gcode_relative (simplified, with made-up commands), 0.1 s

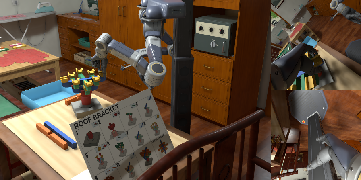R 85 -81 832, -42 90 -13, -31 -27 -91, 96, tips 15 -12 123, 21 106 124, 4 106 125, -13 107 122, -28 104 102. L 365 224 1021, 2 -2 -100, -32 95 -3, 45, tips 15 -17 124, 24 -76 125, 7 -77 125, -10 -41 62, -22 -40 55. Base. Camera 244 1829 1606, -3 -92 -40, -100 5 -3

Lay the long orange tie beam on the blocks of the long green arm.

T2 G91 G1 X0.0 Y0.0 Z3.0
